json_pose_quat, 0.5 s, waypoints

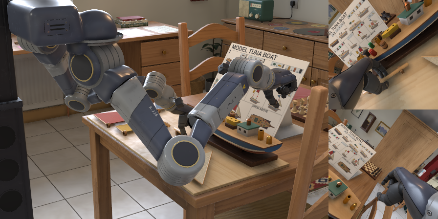R 615 -276 230, 48 13 -87, 84 22 50, 13, tips 15 27 124, 15 67 125, 6 43 74, -10 41 66, -22 39 60. L 523 38 30, 9 0 -100, -100 1 -9, 16, tips 15 -31 125, 24 -62 125, 6 -62 125, -10 -40 66, -21 -39 60. Base. Camera -359 -1230 651, 50 81 -32, 85 -52 -1
{"right": {"position": [0.615, -0.276, 0.230], "rotation": [0.156, 0.591, 0.764, 0.207], "gripper": 0.013, "thumb": [0.015, 0.027, 0.124], "index": [0.015, 0.067, 0.125], "middle": [0.006, 0.043, 0.074], "ring": [-0.010, 0.041, 0.066], "little": [-0.022, 0.039, 0.060]}, "left": {"position": [0.523, 0.038, 0.030], "rotation": [0.032, -0.702, 0.711, -0.030], "gripper": 0.016, "thumb": [0.015, -0.031, 0.125], "index": [0.024, -0.062, 0.125], "middle": [0.006, -0.062, 0.125], "ring": [-0.010, -0.040, 0.066], "little": [-0.021, -0.039, 0.060]}, "base": [0.000, 0.000, 0.000]}

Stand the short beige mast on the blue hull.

{"right": {"position": [0.615, -0.277, 0.230], "gripper": 0.014, "little": [-0.021, 0.039, 0.059]}, "left": {"gripper": 0.000, "thumb": [0.015, -0.037, 0.124], "index": [0.024, -0.057, 0.126], "middle": [0.006, -0.056, 0.125]}}
